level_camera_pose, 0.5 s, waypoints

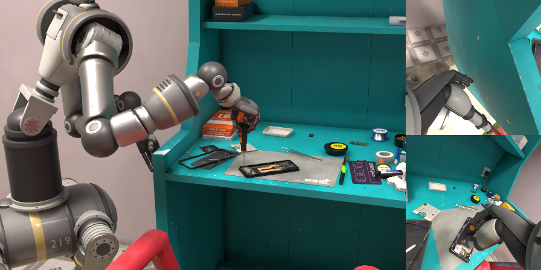R 94 534 1537, -4 97 23, 96 -3 29, 14, tips 14 25 105, 21 52 106, 6 50 105, -9 37 47, -18 35 43. L -156 680 1697, 25 41 -88, -31 -83 -47, 81, tips 13 10 103, 18 -89 104, 3 -89 105, -11 -90 102, -24 -88 86. Camera 1407, -1 34 94, 100 3 0
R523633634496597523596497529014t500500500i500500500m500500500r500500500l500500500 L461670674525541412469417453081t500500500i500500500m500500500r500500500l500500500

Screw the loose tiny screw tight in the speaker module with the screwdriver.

R523634634498597523598497519000t503511497i497490496
